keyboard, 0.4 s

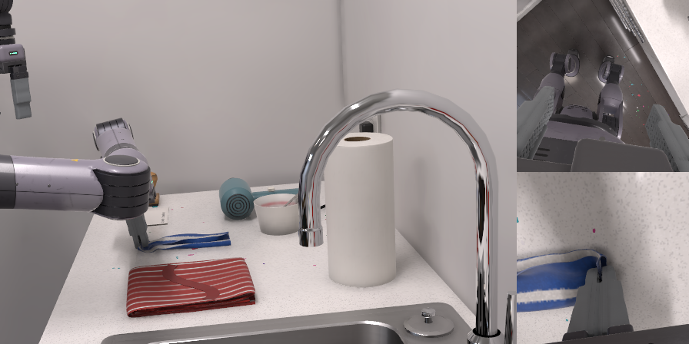R -256 447 1376, 14 99 3, -99 14 -6, 3. L -487 184 1402, 0 100 0, 77 0 -64, 94. Camera 465, -2 23 97, 100 7 0

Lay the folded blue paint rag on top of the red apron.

R> d19 r55 s6 q1 j1 x2
